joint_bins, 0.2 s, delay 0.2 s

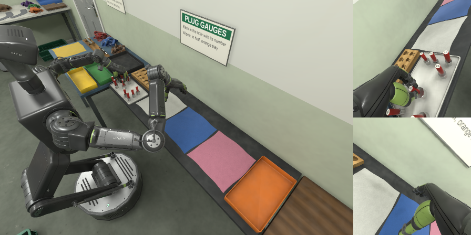R joints 70 40 -46 102 -129 97 -138, 555 -212 178, 0 0 -100, 100 0 0, 96, tips 15 -12 123, 21 106 124, 4 106 125, -13 107 122, -28 104 102. L joints 42 63 -37 121 66 -71 17, 446 241 72, 0 0 -100, -87 50 0, 5, tips 16 -36 124, 24 -54 125, 5 -58 125, -10 -41 58, -21 -40 52. Torso joints 337. Base. Camera 123 -766 794, 41 51 -75, 77 -64 -1

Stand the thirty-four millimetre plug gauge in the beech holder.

128 128 128 128 128 128 128 255 128 128 128 128 128 128 128 128 128 128 128 128 128 128 128 142 125 132 128 137 114 130 0 128 127 127 128 128 128 128 128 128 128 127 128 128 128 128 128 128 128 128
